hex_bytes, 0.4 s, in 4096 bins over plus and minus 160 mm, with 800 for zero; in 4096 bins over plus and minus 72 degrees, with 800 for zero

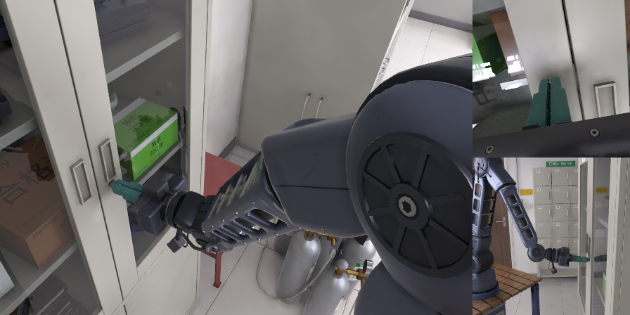R -177 559 507, -87 17 46, -46 1 -89, 2. Camera 1690, 6 67 74, 100 -9 0

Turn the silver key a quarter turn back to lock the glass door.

8008067FF7BF809988FEE
